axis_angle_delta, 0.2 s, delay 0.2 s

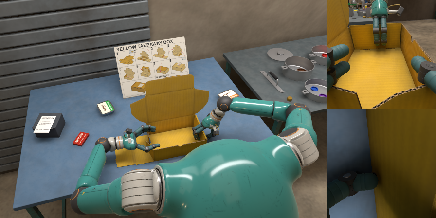R 452 -113 13, 3 43 -90, 4 90 44, 12, tips 0 -12 124, 12 17 129, -12 16 130. L 455 116 93, -4 -100 -6, -99 5 -10, 76, tips 0 46 146, 12 -47 147, -12 -48 146. Base. Camera -356 267 1029, 71 -18 -68, -27 -96 -3

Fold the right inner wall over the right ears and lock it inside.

right position: 0.0 -0.7 -1.3; rotation: -0.84 0.46 0.27 1.4; gripper: 1.3; thumb: 0.0 -0.1 0.0; index: 0.0 0.0 0.0; middle: 0.0 0.0 0.0
left position: 0.0 0.0 -1.1; rotation: -0.08 -1.00 -0.05 0.7; gripper: 7.8; thumb: 0.0 0.2 0.0; index: 0.0 0.0 0.0; middle: 0.0 0.1 0.0
